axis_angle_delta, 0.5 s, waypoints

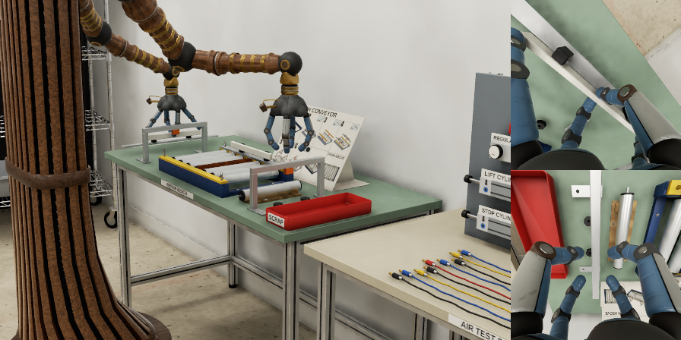R 605 -393 1007, 0 0 -100, 71 71 0, 65, tips 0 -42 179, 42 0 179, 0 42 179, -42 0 179. L 689 619 876, -1 -2 -100, 1 100 -2, 5, tips 0 13 178, 139 0 163, 0 -11 179, -139 0 164. Base. Camera -933 -2466 1568, 54 80 -24, 83 -56 0

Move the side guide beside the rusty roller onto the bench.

right position: 0.0 0.0 0.0; rotation: 0.89 0.44 -0.06 0.1; gripper: 6.5; thumb: 0.0 0.0 0.0; index: 0.0 0.0 0.0; middle: 0.0 0.0 0.0; ring: 0.0 0.0 0.0
left position: -0.1 -0.1 -3.1; rotation: 0.84 -0.45 0.29 0.7; gripper: 0.0; thumb: 0.0 -3.1 -2.4; index: -0.8 0.0 0.6; middle: 0.0 4.3 -3.9; ring: 0.8 0.0 0.6
base: 0.0 0.0 0.0
